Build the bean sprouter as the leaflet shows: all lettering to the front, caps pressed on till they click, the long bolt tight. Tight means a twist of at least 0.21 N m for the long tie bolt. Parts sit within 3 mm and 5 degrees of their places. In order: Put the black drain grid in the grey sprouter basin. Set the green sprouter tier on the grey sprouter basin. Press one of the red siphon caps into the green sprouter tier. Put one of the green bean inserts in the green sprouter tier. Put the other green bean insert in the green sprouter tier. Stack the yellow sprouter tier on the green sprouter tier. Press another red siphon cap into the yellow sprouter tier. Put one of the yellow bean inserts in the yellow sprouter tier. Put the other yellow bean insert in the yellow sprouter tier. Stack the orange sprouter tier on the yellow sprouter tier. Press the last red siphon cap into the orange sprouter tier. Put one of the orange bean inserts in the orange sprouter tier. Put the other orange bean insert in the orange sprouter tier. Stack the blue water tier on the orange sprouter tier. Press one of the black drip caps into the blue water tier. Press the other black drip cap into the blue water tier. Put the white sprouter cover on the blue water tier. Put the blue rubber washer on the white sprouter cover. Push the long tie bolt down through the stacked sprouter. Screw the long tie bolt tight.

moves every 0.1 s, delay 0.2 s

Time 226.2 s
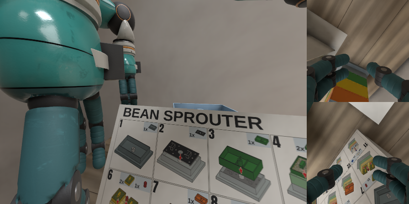C512 R481529270501600500459500591042t500470645i512529646m488529646e556464287 L482522323505600498473503596024t500521645i512480647m488480647e418449285

R460534492500503501500 L458530494500500502500
R460534492500503500500 L465534495501500502500e479510492
R461534493501504500500 L472536497501500502500e486511495
R463533493501503501500 L483532498e493512499
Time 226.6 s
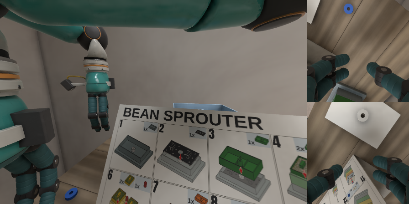C512 R463543267500600499464501593042t500470645i512529646m488529646e538473285 L463534320503600499473502596024t500521645i512480647m488480647e404453280

R467530494501503501500 L492524499
R475526495500503501500 L497515499500500501500
R483519497
R492510499
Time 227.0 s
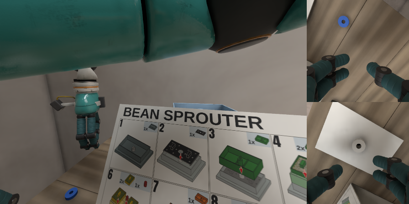C512 R450555264501600500468500595042t500470645i512529646m488529646e522481278 L457545320501600499473501596024t500521645i512480647m488480647e400457279

hold
hold
hold
R500505500
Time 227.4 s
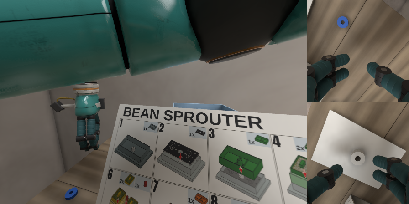C512 R445560263500600500469500595042t500470645i512529646m488529646e517485275 L456546320501600500473500596024t500521645i512480647m488480647e400458279

R500511499
R500515499
R500515500501500500500
R500515501
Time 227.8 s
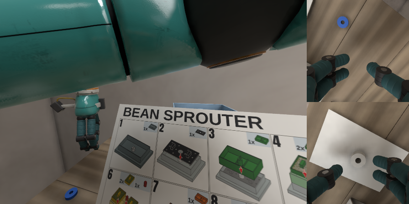C512 R445563263500600500469500595042t500470645i512529646m488529646e517486275 L456546320501600500473500596024t500521645i512480647m488480647e400458279

R500515500t500504500i500496500m500496500
R501514500i500495500m500495500
R500511500t500505500
R500507500t500504500i500495500m500495500
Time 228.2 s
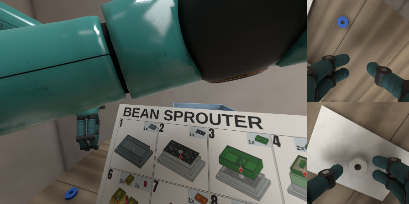C512 R445570263500600501469499595039t500471645i512528646m488528646e517490273 L456546320501600500473500596024t500521645i512480647m488480647e400458279

Rt500504500i500495500m500495500
Rt500504500m500495500
Rt500504500i500495500m500495500
Rt500504500i500496500m500495500
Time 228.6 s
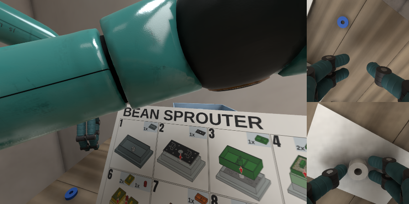C512 R445572263500600501469499595028t500477645i512522646m488522646e516491273 L456546320501600500473500596024t500521645i512480647m488480647e400458279

Rt500504500i500495500m500495500
Rt500499500i500495500m500501500
Ri500495500m500501500
Ri500498500
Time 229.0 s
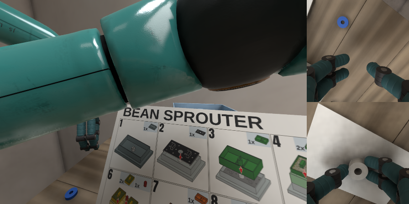C512 R445572263500600501469499595021t500480646i512517646m488518647e517491273 L456546320501600500473500596024t500521645i512480647m488480647e400458279

Rt500510497i500495498m500492498
Rt500517495i500490496m500487496
Rt500513496i500492497m500490497
Rt500514495i500490496m500489496
Rt500516494i500488495m500487495
Rt500517493i500487495m500486495
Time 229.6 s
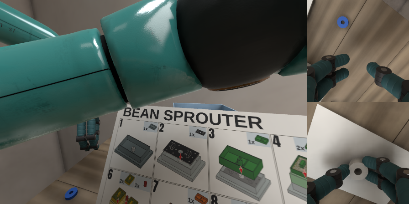C512 R445572263500600501469499595017t500481645i512514646m488517646e517491273 L456546320501600500473500596024t500521645i512480647m488480647e400458279

Rt500518492i500486494m500485494
R500497500500501500500t500519492m500484494
R500484500500503500500i500485494
R501469501500506500500t500519492m500483494
R502458502500509500500t500520491
R503453502500512500500t500522490i500483493m500481493
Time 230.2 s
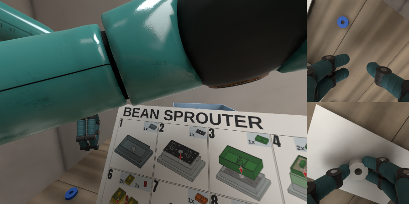C512 R445570263500600501471499596017t500482645i512514646m488517646e517490273 L456546320501600500473500596024t500521645i512480647m488480647e400458279

R504449503500513500500t500524489i500482492m500480492
R506447504500514500500
R508447505500514499500
R509447506500513499500
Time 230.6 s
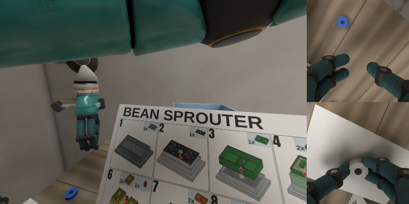C512 R447550264500600501487499599016t500482645i512514646m488516647e520479277 L456546320501600500473500596024t500521645i512480647m488480647e400458279

R511448508500513500500
R514449510500514500500
R517451512499514500500
R520452514499513499500
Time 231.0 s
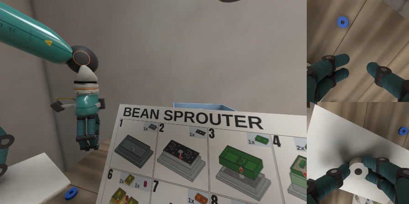C512 R450527267500600502508498600016t500482645i512514646m488516647e525466279 L456546320501600500473500596024t500521645i512480647m488480647e400458279

R524455517500513499500
R528459519501514500500
R533465522500514500500
R536470525500514499500
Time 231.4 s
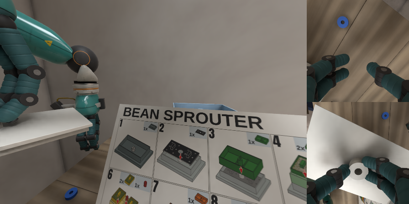C512 R459507273500600501528499596016t500482645i512514646m488516647e533455281 L456546320501600500473500596024t500521645i512480647m488480647e400458279

R539478527500514499500
R542484528500513500500
R544491530500513500500e541492501
R544496530500514499500e541489497
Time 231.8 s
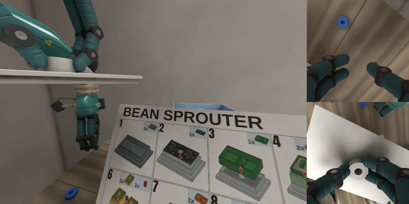C512 R474494283501600501547499588016t500482645i512514646m488516647e548448283 L456546320501600500473500596024t500521645i512480647m488480647e400458279

R544500530500514499500e539494496 L500500500
R544504530500513499500
R544509530500513500500
R544512530500514500500
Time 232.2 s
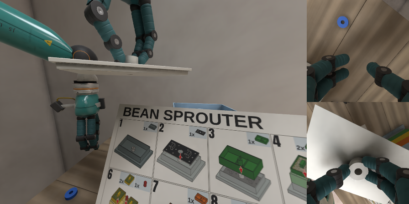C512 R493491296501600501564499577016t500482645i512514646m488516647e566446283 L456546320501600500473500596024t500521645i512480647m488480647e400458279

R543514529500514499500
R542516529500514499500
R541518528501513500500m500479491
R541519528501513500500
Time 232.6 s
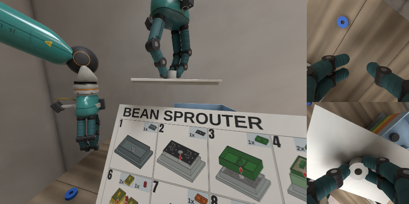C512 R512497309501600501578499562016t500482645i512514646m488516647e580450281 L456547320501600500473500596024t500521645i512480647m488480647e400458279

R539521527500513499500
R535521524500512499500
R527518518500510500500
R518514512501507500500
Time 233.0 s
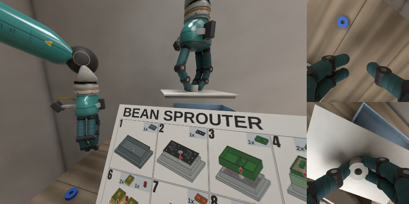C512 R530505322502600500589498545016t500482645i512514646m488516647e590455279 L456546320501600500473500596024t500521645i512480647m488480647e400458279

R508508506
hold
R500499500500500500500
hold
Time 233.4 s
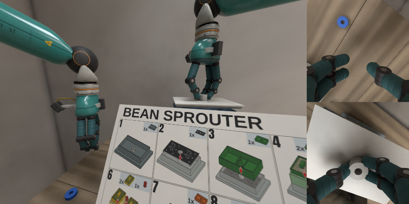C512 R538511327502600501593498536016t500482645i512514646m488516647e594459278 L456546320501600500473500596024t500521645i512480647m488480647e400458279

hold
R500501499499502500500
R500503499499503500500
R500506500499503499500
R500507500
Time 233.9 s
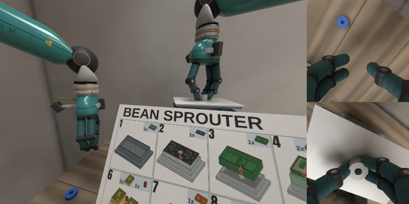C512 R538511327502600500594498534016t500482645i512514646m488516647e594459278 L456546320501600500473500596024t500521645i512480647m488480647e400458279

R500508500
R500508499
R500505499
R500502500
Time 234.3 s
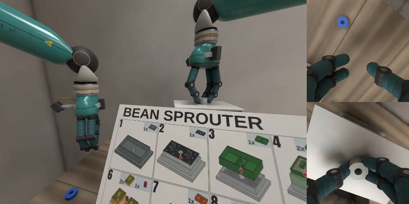C512 R538514327503600499595497532016t500482645i512514646m488516647e594460279 L456547320501600500473500596024t500521645i512480647m488480647e400458279

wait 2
Rt500518492i500487495m500484493
Rt500506498i500495499m500494498
Rt500499500i500501500m500501500
Rt500498500i500502500m500502500
Rt500497500i500503500m500503500
Rt500496500i500504500m500504500
Rt500494500i500509500m500506500
